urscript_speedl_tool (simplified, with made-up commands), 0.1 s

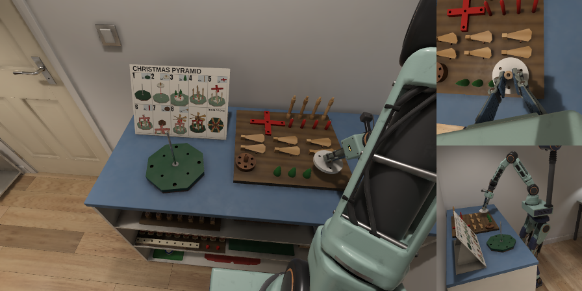R 403 570 457, -8 89 44, 98 0 17, 19. Base. Head 5 48. Camera 680, 0 74 67, 100 0 0

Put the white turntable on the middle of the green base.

speedl(in_tool([0.124, -0.195, -0.117, 0.24, 0.01, -0.40]), a=5)
rq_move(255)
set_base([0.000, 0.000, 0.00])
set_head([0.00, 0.00])
